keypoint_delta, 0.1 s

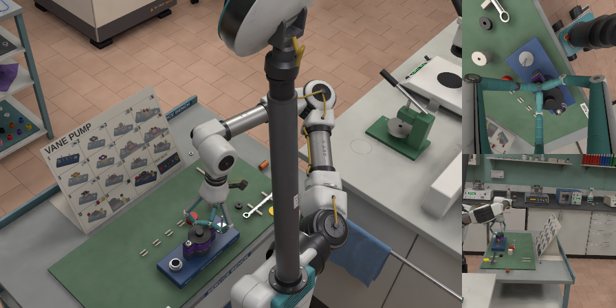R -4 1283 944, -6 100 -6, -28 -8 -96, 7, tips 0 -8 166, 9 5 168, -9 5 168. Camera 1375, 3 72 70, 100 -5 0

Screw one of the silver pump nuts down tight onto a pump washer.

R500500500509501501491500499t500499500i501500500m499500500
